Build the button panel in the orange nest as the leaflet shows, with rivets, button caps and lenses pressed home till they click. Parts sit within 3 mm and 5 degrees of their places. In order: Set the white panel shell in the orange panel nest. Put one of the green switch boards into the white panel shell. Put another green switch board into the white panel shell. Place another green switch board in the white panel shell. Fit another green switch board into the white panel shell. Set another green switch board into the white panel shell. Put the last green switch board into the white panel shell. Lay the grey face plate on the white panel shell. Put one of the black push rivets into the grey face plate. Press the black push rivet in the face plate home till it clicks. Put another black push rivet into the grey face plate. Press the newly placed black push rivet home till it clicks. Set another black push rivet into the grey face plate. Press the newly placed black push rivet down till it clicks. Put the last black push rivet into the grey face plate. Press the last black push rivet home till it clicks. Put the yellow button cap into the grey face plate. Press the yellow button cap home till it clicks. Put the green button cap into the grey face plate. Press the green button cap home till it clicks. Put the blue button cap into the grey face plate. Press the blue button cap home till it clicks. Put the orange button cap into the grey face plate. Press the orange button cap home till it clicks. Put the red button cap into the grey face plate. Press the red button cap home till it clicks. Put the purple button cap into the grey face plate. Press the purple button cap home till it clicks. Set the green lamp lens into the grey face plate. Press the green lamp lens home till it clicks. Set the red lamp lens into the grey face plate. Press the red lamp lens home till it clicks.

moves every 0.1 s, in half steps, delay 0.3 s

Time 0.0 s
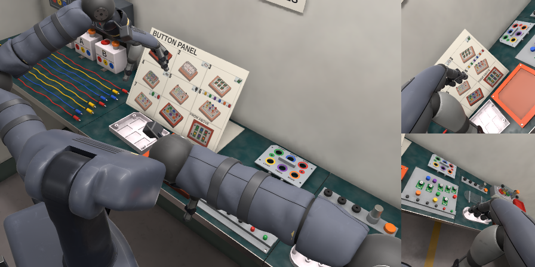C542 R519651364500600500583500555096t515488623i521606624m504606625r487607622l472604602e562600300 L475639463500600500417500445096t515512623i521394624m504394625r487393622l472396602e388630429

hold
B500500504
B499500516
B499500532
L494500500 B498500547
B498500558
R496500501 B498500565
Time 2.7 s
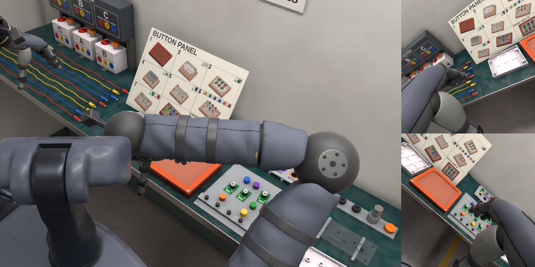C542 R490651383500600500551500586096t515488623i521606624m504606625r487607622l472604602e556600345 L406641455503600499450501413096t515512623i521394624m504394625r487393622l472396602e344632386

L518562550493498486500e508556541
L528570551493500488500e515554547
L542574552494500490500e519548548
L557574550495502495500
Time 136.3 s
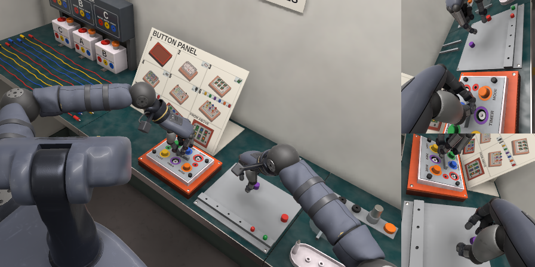C542 R549698419499600501469499595015t515526625i515568625m507543574r490541566l478539560e594658325 L502699446503600500400503502000t514461623i518450625m506457569r490459561l478460555e398654438

R572530463500512500500
R555542473498512499500
R533544484499512498500
R514538493501512498500 Lr499500499
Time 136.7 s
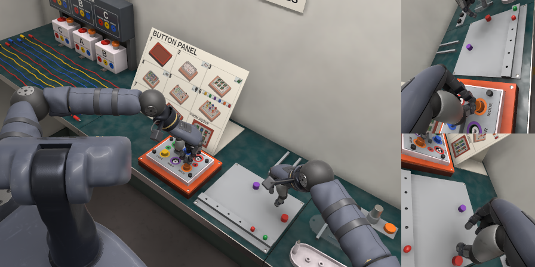C542 R569699409499600501479499598015t515526625i515568625m507543574r490541566l478539560e597658309 L507700442500600500400500498000t514461623i518450625m507457569r490459561l478460555e403653439

R502522499500508500500
hold
hold
R498502501 L498506499
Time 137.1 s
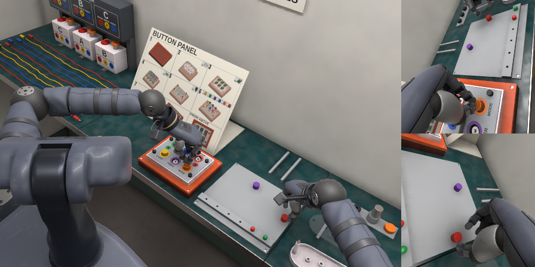C542 R577708405500600500488500599015t515526625i515568625m507543574r490541566l478539560e597661302 L507700442500600500400500498000t514461623i518450625m506457568r490459561l478460555e403653439

R498504501 L498514499
R499508504 L498520499
R499508504 L498522499i500498500
R499508502 L498528499t501494499i500499500
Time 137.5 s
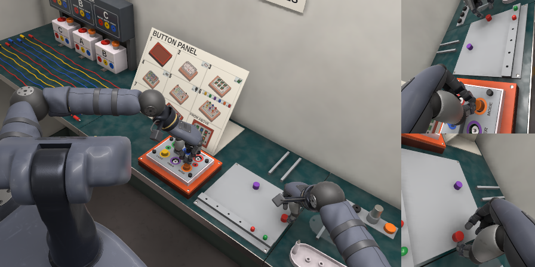C542 R577709405500600500489500599015t515526625i515568625m507543574r490541566l478539560e597661303 L506701442500600500400500498000t514461623i518450625m506457568r490459560l478460555e403654439

R501510502 L498536499t501493499i500500499
R501514504 L498538499
R503514505t500506499i500497500 L498532501t502492499i499500500
R503514505i500496500 L498518501
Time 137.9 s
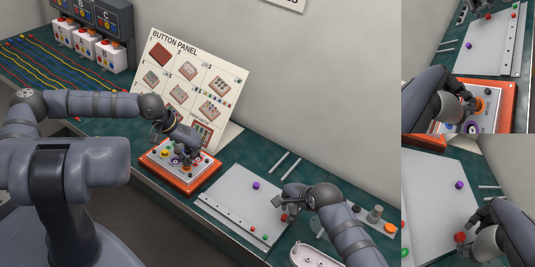C542 R577711405500600500489500599015t515526625i515568625m507543574r490541566l478539560e597662303 L506703442501600500400501498000t513462623i518450625m506457568r490459560l478460555e402655439

R503512505t500506500 L498502501t502491499i499500500e500492500
R501510504i500496500 L499490502i500501499e500488500
Rt500501500l501500499 L499482502e500488500
R499502498t500502499i500497499m500500497r500500498l501500498 L500484500t502498499i500501500m500500501r500500502l501501501
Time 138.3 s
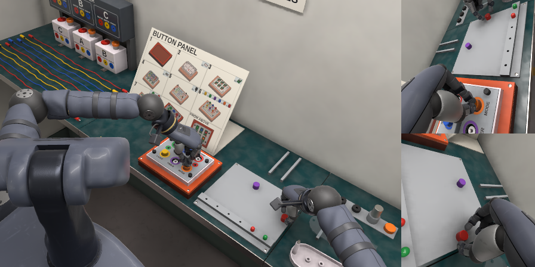C542 R577714405500600500489500599010t515530624i515566625m507543574r490541566l478539560e597663303 L506703442501600500400501498000t513461625i518451625m506457568r490459560l478460555e402655439

Rt501505499i501495499r500500497l500500497 Li500499500m500500503r500500503l501501502
Rm500500497r500500497 Lt502497499i499500500m500500504r500500504l501501503
Rt500505499m500500497r500500497l500500498 L500500500t502494499i500503499
Rr500501498 Lr500500501l500500501
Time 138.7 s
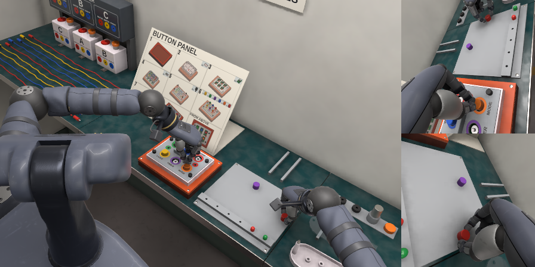C542 R577715406500600500489500599007t515531624i515563625m507543573r490541565l479539559e597662304 L506700442500600500400500498000t513460625i517449625m506457568r490459561l478460555e402653439

Rl501501499 Lt502493498i501505498m500500499r500500499l500500499
Rm500500499 Lm500500498r500500498
Ll500499498
R500498500 L498498501m500500498r500500498
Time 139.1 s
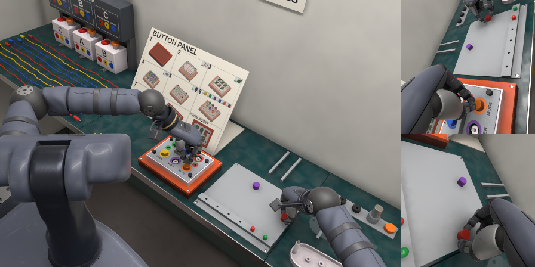C542 R577715405500600500489500599006t515532624i516563625m507544569r490541562l479540556e597662303 L506700442500600500400500498000t513459625i516448626m506457572r490459564l479461558e402653439

R500486500 L484494512501504498500t502495498
R498472501 L470488527499508496500m500500498l501500499
R490450506500498500500 L451490545498510493500r500499499
R480436513 L437496558500510494500i501505499
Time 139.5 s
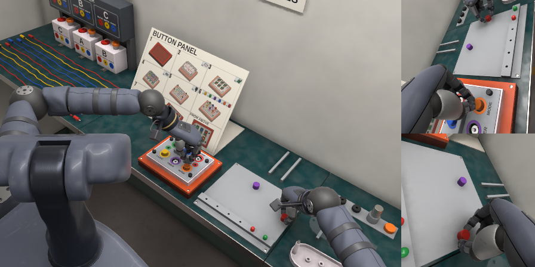C542 R577715405500600500489500599006t515532624i516563625m507544569r490541561l479540555e597662303 L506700442500600500400500498000t513458624i517448626m506457570r490459562l478460556e402653439

R459438531498498499500 L430498564500510494500t502496499
R440450547498498499500 L429500566500510494500t502496498
R427472558500496500500e489484576 L429502568500510494500i501504498e462508486
R420490562 L427502568500510494500e472508489
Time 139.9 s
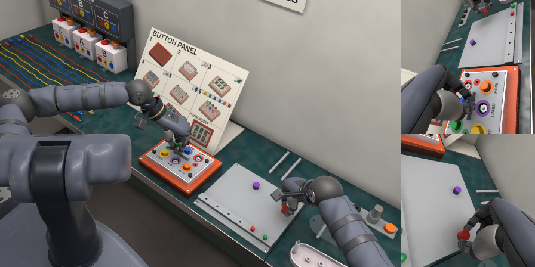C542 R575705407500600500488500599006t515532624i516563625m507544569r490541561l479540555e597660305 L496698451504600499400504505000t513458624i517448626m506457568r490459561l479460555e393655437

R418496561500498500500 L427498568500510494500e478508490
R418500561500498500500 L429500566500510494500e484504492
R418502561500496500500 L433504561500510494500t501496499i500504499
R420500562 L440506557499510496500
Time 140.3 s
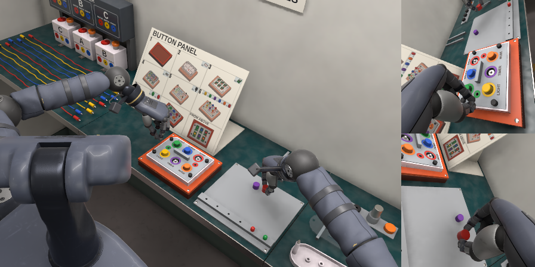C542 R560698419500600500486500599006t515532624i516563625m507544569r490541561l479540555e595656321 L480698466509600498401510512000t514459624i518448625m506457568r490459561l479460555e385658433

R418498561502498501500 L454508544499510496500
R418500561502498499500 L470510529500508494500
R418502561e443492578 L484508514t501496499i501503499
R420502560500498500500t501504499i500496499r500500499l500500499e440492571 L495502503500502500500
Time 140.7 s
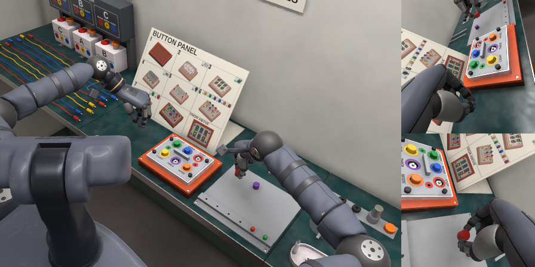C542 R541698433500600499484501599006t515532624i516563625m507544569r490541561l479540555e587656341 L466699480514599497403515519000t513459624i517448626m506457568r490459561l479460555e383660432

R431504552502496501500e443498560
R443510543502496501500 L502500499
R466518526 Lt501497499
R485520511
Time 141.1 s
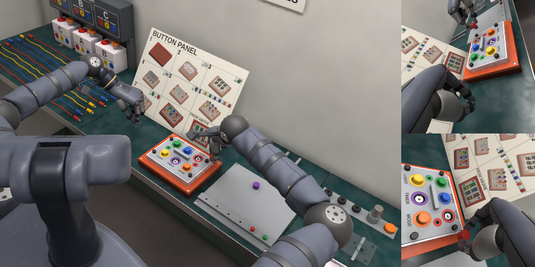C542 R523698447500600499482501598006t515532624i515563625m507544569r490541561l479540555e575655358 L461700484517598496404518523000t513458624i518448626m506457568r490459561l479460555e384661433

R498512501
hold
hold
hold
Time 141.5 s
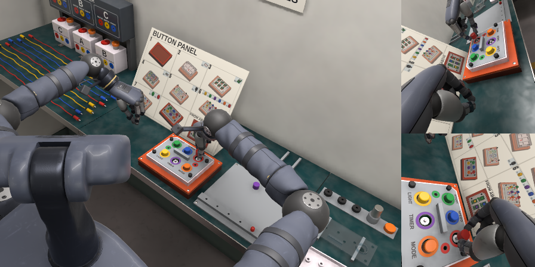C542 R515701453500600500480500598006t516532624i515563625m507544569r490541560l479540555e567657365 L461700484517598496404517523000t513459624i518448626m506457568r490459561l479460555e384661433

R501506498502500501500
R501510498503500503500
R501514498503500503500 Lt501497498
R501514498t500503499i500497499
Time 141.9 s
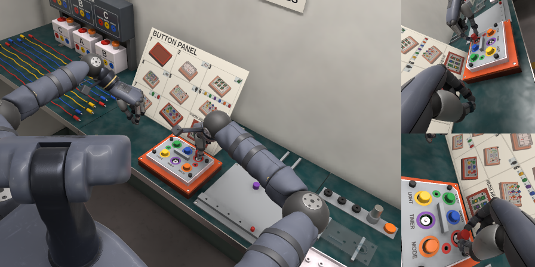C542 R515702453500600500480500598006t516532624i515563625m507544569r490541560l479540555e568657364 L462700484517598496404517523000t513459624i518448626m506457568r490459561l479460555e384661433

R501510498t500501500i500499500
R500506500t500499500i500501500 Lt501497499
Rt500498500i500502500
Rt500497500i500504500
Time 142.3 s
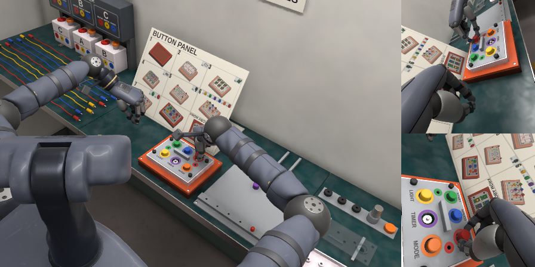C542 R515705453499600502480498598006t515532624i515563625m507544569r490541560l479540555e569659363 L462700484517598496404517523000t513459623i518448626m506457568r490459561l479460555e384661433

Rt500496500i500504500
Rt500495500
hold
R500498500t500495500m500500501r500500501l500500501 L502498499
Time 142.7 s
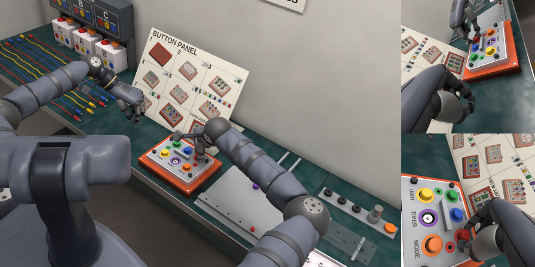C542 R515705453499600502480498598009t515530624i515565625m507544569r490541560l479540555e569660363 L462700484517598496404517523000t513459623i518448626m506457568r490459561l479460555e384661433

R501488498m500500502r500500502l500499502 L515494491501496502500
R505474497m500499503l500498503 L534488482501492504500
R526468488t500501500m499499503r500500502 L554490468500490506500
R549470480m499500502r500500502l500500502 L571494458500490506500
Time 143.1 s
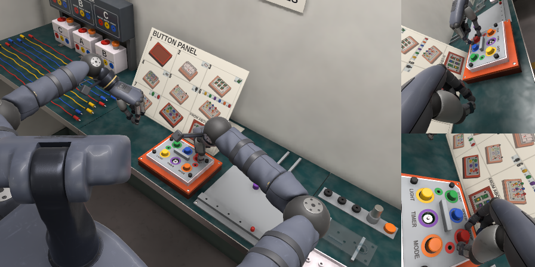C542 R515705453499600502480498598014t515527624i515568625m507544569r490541560l479540555e569660364 L462700484517598496404517523000t513459623i518448626m506457568r490459561l479460555e384661433

R574480470498500499500m500500502e544486456 L583496451500490506500e520486509
R591490461m500501502r500500502l501500502e551494445 L590498449500490506500
R595496460e551500439 L590498449502490507500e521492506
R595500460e547502438 L590498449502490507500e549490517
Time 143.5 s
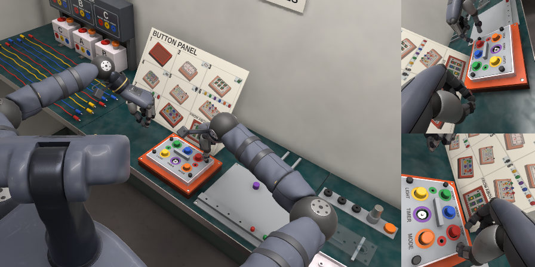C542 R520699451499600502481498598016t515525624i515568625m506543572r490541563l478539558e572657360 L472698478513599497402513517000t513459623i518448626m506457568r490459561l479460555e386660434

R593504460r500499501 L590500449500492506500e557482519
R591512461498500499500 L590500449500492506500
R579530467 L583502451500490506500
R562544475 L573504457501490504500
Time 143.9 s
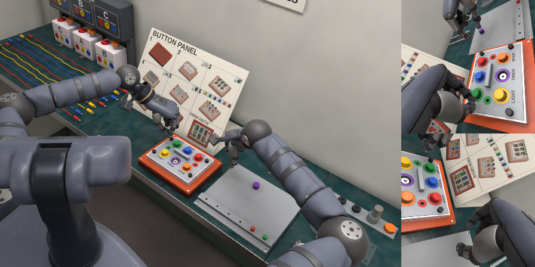C542 R541698442499600501480498598015t515525624i515568626m506543574r490541565l479539560e584657347 L492698466507600499401507509000t513459623i518448626m506457568r490459561l479460555e394657437

R535546484498500499500 L553510470501490504500
R514538493 L534512480500490506500
R502522499 L515508489
Lt501496499
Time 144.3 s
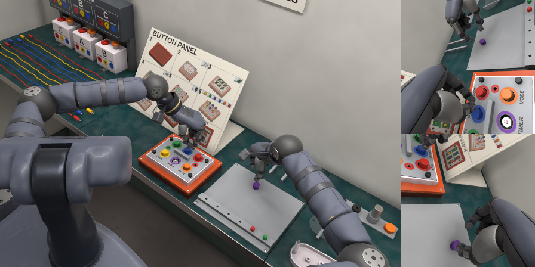C542 R558704434499600501480499598015t515525624i515568626m506543574r490540566l479539560e590661335 L510699456503600500400503502000t513459623i518448626m506457568r490459561l479460555e408654440

hold
hold
R499502502 L498504499
R499506502 L498512499
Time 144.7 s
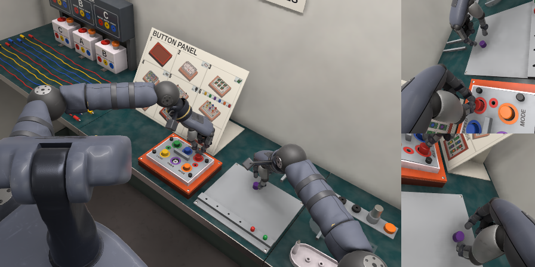C542 R560710434499600500480500598015t515525624i515568626m506543574r490540566l479539560e590663334 L515701453500600500400500498000t513459623i518448626m506457568r490459561l479460555e413653440

R499508502 L498518501
R499508502 L498522501
R501508502 L496530499i500503499
R501510504 L498538501t502495499
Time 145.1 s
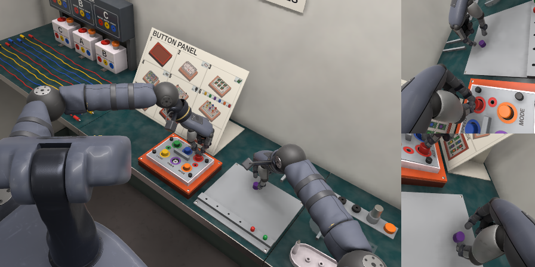C542 R560710434500600500480500598015t515525624i515568626m506543574r490540566l479539560e590663334 L515702453500600500400500498000t513459623i518448626m506457568r490459561l479460555e412653440

R501512504 L497538503i500504499
R503514505t500504500i500496500 L497536503e499504502
R503516505i500495500 L497520503i500504499
R503516505t500504500i500495500 L497504503t502494500
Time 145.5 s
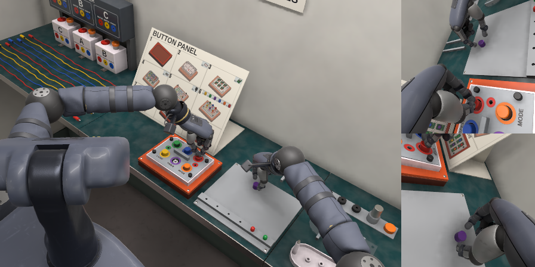C542 R560711434500600500480500598015t515525624i515568626m506543574r490540566l479539560e590664335 L515703453502600501400502498000t513459623i518449625m506457568r490459561l479460555e412655440

R501510504t500504500i500496500 L497492503i500505498
R499502502i500496499l500500499 L498484501
Rt500503499i501495499m500500498r500500498l500500498 L498484499
R499500498t500504499i501495499m500500497r500500497 L501492498t502494498
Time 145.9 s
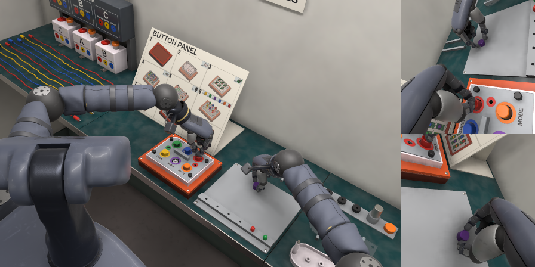C542 R560715434500600500480500598010t515529624i515564626m506543574r490540566l479539560e590665335 L515702453500600500400500498000t513458624i517448626m506457568r490459561l479460555e412653440

Rm500500497l500500498
Rt500505499i500496499m500500497r499500497l500501498
Rm500500497
Rr500501498l500501498
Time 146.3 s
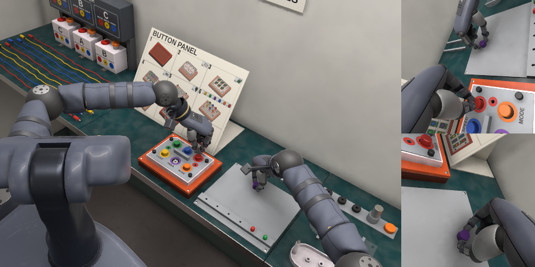C542 R560715434500600500480500598007t515530624i516562626m506544572r491540564l479539558e590666335 L514700453500600500400500498000t513458625i517448626m506457568r490459561l479460555e412652440

R500498500 L498498501
R500488500 L483494510501504498500t502495498
R498472501e501480502 L463490522500508494500
R491452502501498498500 L442492533500510494500i501505498
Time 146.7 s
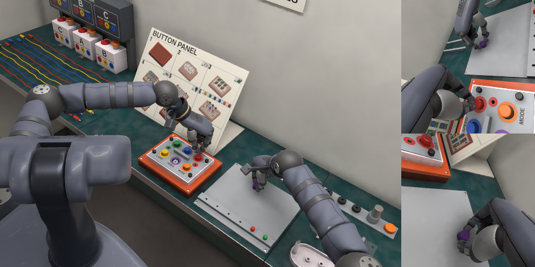C542 R560715434500600500480500598007t515530624i515561626m506544569r490540561l478540556e590666335 L514700453500600500400500498000t513458624i517448626m506457568r490459561l479460555e412652440

R478438505 L427494541500510494500t502495499
R454438511500496500500 L418498547498510493500t502496499i501505499e437510488
R430448517 L415500550498508493500
R413470519498498499500 L415500550500508494500t502496498
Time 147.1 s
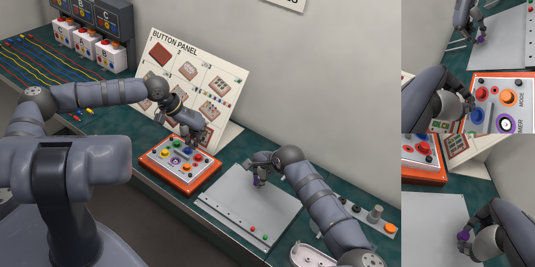C542 R559709435500600500480500598007t515530624i515561626m506544569r490541561l478540555e590662335 L507698457503600500400503503000t513458624i517448626m506457568r490459561l479460555e405654439

R404488521498496499500 L413500550500510494500i501505498
R403496523500496500500e466486553 L413500550500510494500t502496498
R403500523 L415502548499510496500
R403500523500498500500 L422502546499510496500t502497499i500499500m500500501r500501501l500500501
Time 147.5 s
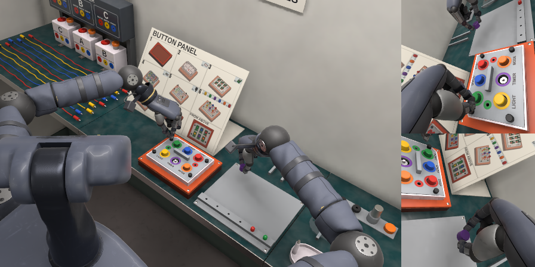C542 R545698438500600500478500598007t515530624i515561626m506544569r490541561l478540555e586657343 L489698468508600499401509510000t513458624i517448626m506457568r490459561l479460555e392657436

R403500523500496500500 L429504542500510494500m500500503r500501502e484502492
R403502523502496501500 L444510533500510494500l500500502
R406504521502496501500 L463512522499510496500t501496499m500500502r500500502
R417508518 L483508510
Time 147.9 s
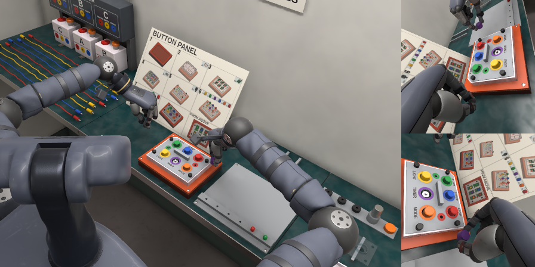C542 R523698443500600499476501597007t515530624i515561626m506544569r490541561l478540555e577655355 L470698479513599497402513517000t513461624i518451625m506457568r490459561l479460556e385660433

R432510514500498500500
R461516508500498500500 L502498499500500500500i500498500
R483518502 Lt501497498m500500501
R498514499
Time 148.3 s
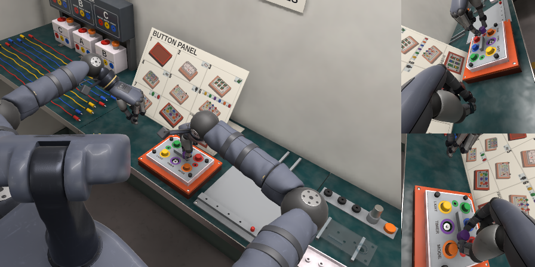C542 R505698447500600500473500596007t515530624i515561626m506544569r490541561l478540555e565655366 L462700484517599496404517523000t513461624i518450625m506457571r490459563l478460557e384661433

Lt501496499i500499500
Lt501495499i500500499m500500499r500500499l501500499
Lm500500497r500500498
Li500499500l500500498
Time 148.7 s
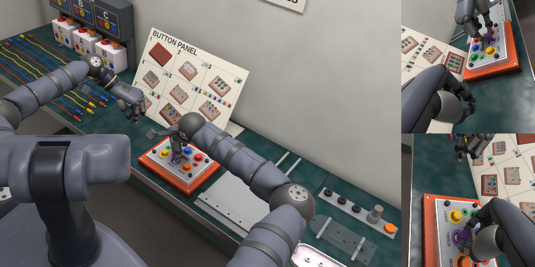C542 R497702449500600500472500596007t515530624i515561626m506544569r490541561l478540555e561657369 L462700484517598496404517523000t513461624i518450625m506457572r490459564l478460558e384661433

L500500500t501496499l500500499
hold
hold
Li500498500m500500501
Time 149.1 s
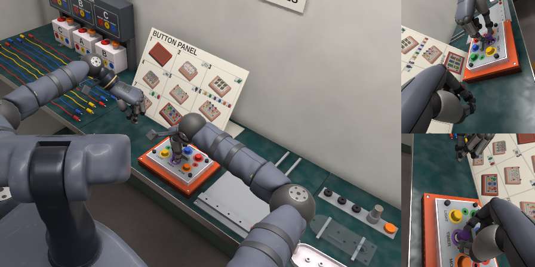C542 R497702449500600500472500596007t515530624i515561626m506544569r490541561l478540555e562657369 L462700484517599496404517523000t513461624i518451625m506457569r490459562l479460556e384661433

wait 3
Lt501497498l500500501
hold
Lt501496498
Rt501505499 Li500499500m500500499l501500499
R500502500502500501500 Lr500499499
R500508500505500503500 Lm500500498
R500512500505500503500e510504492 Ll500500499
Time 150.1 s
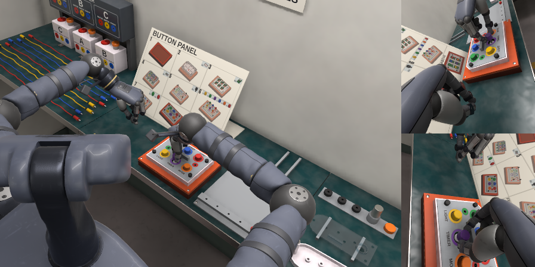C542 R497702449500600500472500596007t515530624i515561626m506544569r490541561l478540555e562657369 L462700484517599496404517523000t513461623i518451625m506457570r490459562l478460557e384661433

R502512499t501504499i500497499
R500508500t500502500i500499500
R500506500t500499500i500501500
Rt500498500i500501500
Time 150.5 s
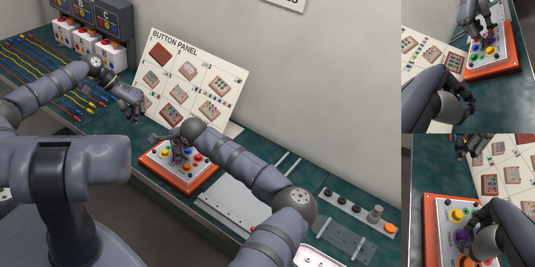C542 R497704449499600503472497596007t516531624i515562626m506544569r490541561l478540555e563658368 L462700484517599496404517523000t513461623i518451625m506457568r490459561l479460555e384661433

Rt500497500i500503500
Rt500496500i500504500
Rt500496500
Rt500496500 Lt501496499
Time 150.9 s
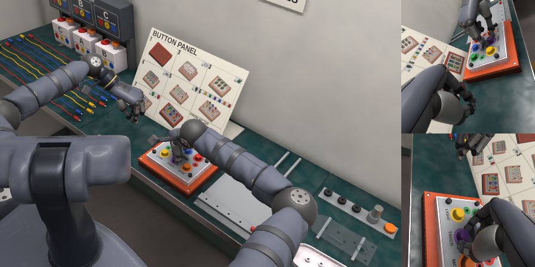C542 R497705449499600503472497596009t516529624i515563626m506544568r490541561l478540555e563659368 L462700484517599496404517523000t513461623i518451625m506457568r490459561l479460555e384661433

Rt500502500i500498500m500500506r500499505l500499505 Li501498500
R500490500t500505499i500495499m500500505l501499504 L509496490501496502500
R501476498t500506499i500494499m500500502r500500501l501500501 L522490479501492504500i500498500
R514468485500506500500t500505499m500500497l500501498 L539488462500490506500i500498500
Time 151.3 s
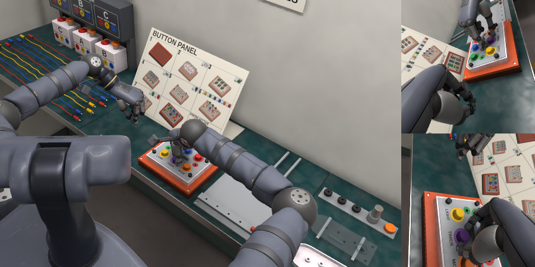C542 R497705449499600503472497596015t515525624i515567626m506544569r490541561l478540555e563659368 L462700484517599496404517523000t513461623i518451625m506457568r490459561l479460555e384661433

R536468464500514500500t499498501i499502501m500500499r499500500l500500499 L555492446500488508500i500498500e494482498
R558478445500518500500t499498501i499503501m500500502r500500502l500500502 L566494435502488509500i500498500
R571490432500520500500r500500502l500500502 L572496430502488507500i500498500
R577498427498520499500m500500502r500500502 L576500429500490506500i500498500
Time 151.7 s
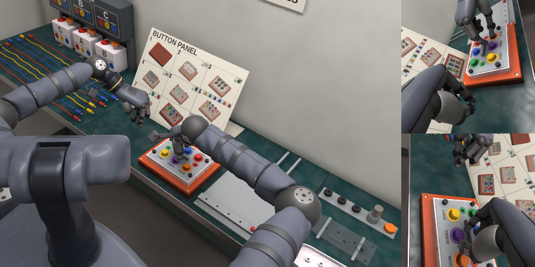C542 R499700447499600503475497597006t516531623i516561625m507543571r490541563l479540557e564657367 L468699478513599497402513517000t513461623i519451625m506457568r490459561l479460555e383660432

R575500426498520499500l500500501e559492431 L574500428500490506500i500498500
R575500426498520499500e559490422 L569502431500488506500i500498500
R577500425498520499500 L564502438500488506500i500498500
R577500425498520501500 L552506451500488508500t501497499i500498500
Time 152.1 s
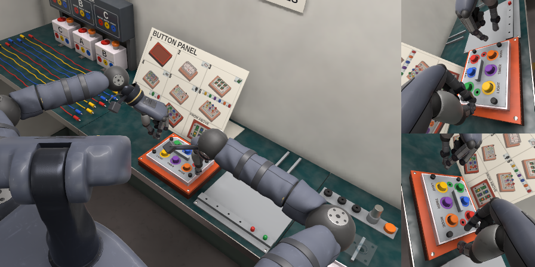C542 R515698432499600503490497600010t515529624i515564626m507543574r490540566l478540559e577655355 L484698463507600499401507509000t513461623i519451625m506457568r490459561l479460555e385657433

R577500425496520501500 L536510466500488508500i500498500
R575500426496518499500 L519508482501492504500i500498500
R575500426498518499500e529496404 L506504493i500498500
R575502426498520499500e524496401 Li500498500
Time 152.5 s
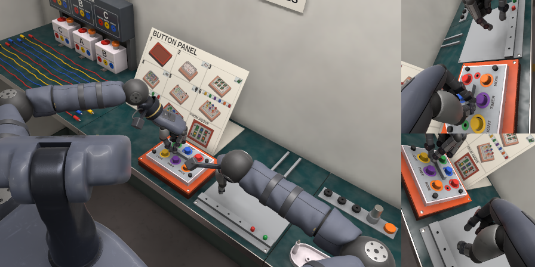C542 R532698415499600502506498600010t515529624i515564626m507543574r490540566l478539560e589655337 L496699450501600500400501500000t513461623i519451625m506457568r490459561l479460555e393655436

R575504426498520499500e516498397 Li500498500e498494499
R569516433498520499500 Li500498500
R558532443498520499500 Li500498500
R541540461498520499500 Li500498500
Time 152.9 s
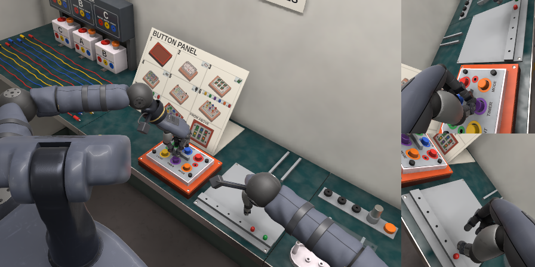C542 R549698398500600501521499598010t515529624i515564626m507543574r490540566l478539560e596654315 L498700449500600500400500498000t513461623i519451625m506457568r490459561l479460555e395654437

R521540481498520499500 Li500498500
R505528495498514499500 Li500498500
R500510500 Li500498500
R500502500 Li500498500
